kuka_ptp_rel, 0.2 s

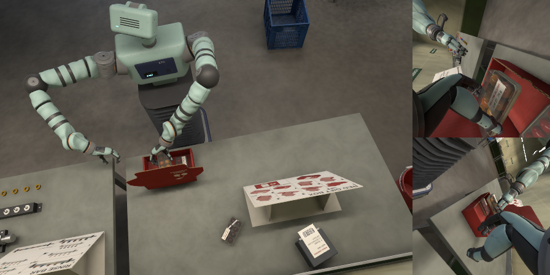R joints 105 92 -119 109 -44 37 72, 472 -301 942, 34 0 -94, 1 100 0, 40, tips 12 13 104, 18 66 105, 3 66 105. L joints 121 29 -123 99 34 -14 61, 515 -62 926, 47 2 -88, -4 100 1, 58, tips 12 7 104, 18 -65 105, 4 -65 105. Torso joints 235. Base. Camera 1011 179 2096, -44 -1 -90, 17 98 -9

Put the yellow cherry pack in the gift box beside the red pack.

R: PTP_REL {A1 0.15, A2 -0.05, A3 -0.08, A4 0.12, A5 -0.16, A6 -0.11, A7 0.30}
R: GRIP(39.9)
L: PTP_REL {A1 1.05, A2 -4.53, A3 -0.54, A4 -4.35, A5 1.23, A6 3.03, A7 -0.82}
L: GRIP(43.2)
